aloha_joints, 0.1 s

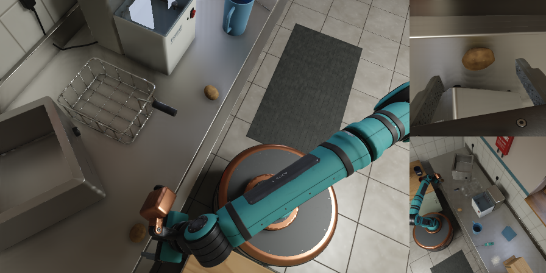R joints -12 -19 122 -33 49 55, 573 12 965, 57 -30 -77, 47 88 0, 90. Camera 497 93 1744, -18 -36 -92, -94 33 6
[-0.201, -0.333, 2.130, -0.568, 0.855, 0.959, 0.82]

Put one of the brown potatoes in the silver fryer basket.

[-0.153, -0.295, 2.146, -0.568, 0.769, 0.920, 0.82]
